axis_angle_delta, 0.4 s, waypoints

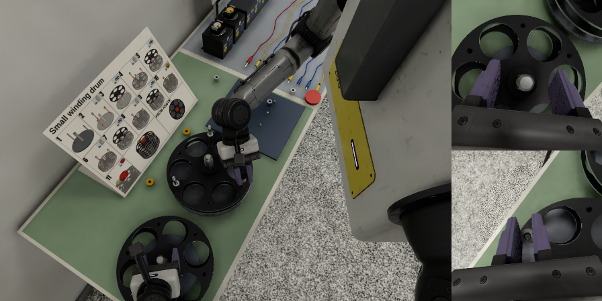R 207 -76 155, -19 64 -75, 96 29 0, 16. L 406 128 126, 12 -70 -71, -99 -17 0, 65. Base. Camera 243 225 880, 1 -46 -89, -100 -1 -1

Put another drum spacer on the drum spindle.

right position: 0.0 0.0 -4.4; rotation: -0.59 0.55 0.59 0.1; gripper: 2.7
left position: 0.0 0.1 0.1
base: 0.0 0.0 0.0
